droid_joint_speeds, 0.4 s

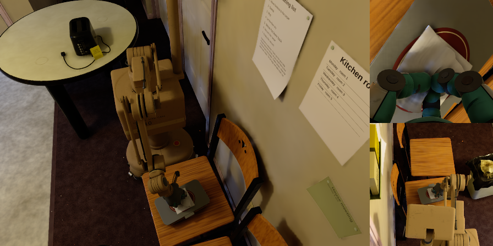R joints 6 82 166 23 90 -30, 578 24 541, 4 39 -92, 91 36 20, 2, tips 0 -12 112, 9 5 111, -11 6 112. Torso joints 17. Camera 1074 -37 1804, -60 14 -79, 27 96 -4

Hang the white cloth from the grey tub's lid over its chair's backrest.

[0.02, -0.43, -0.05, 0.13, 0.06, 0.03, 1.00, 0.000, 0.002, 0.001, -0.002, 0.000, -0.002, 0.003, -0.001, -0.001, 0.000]
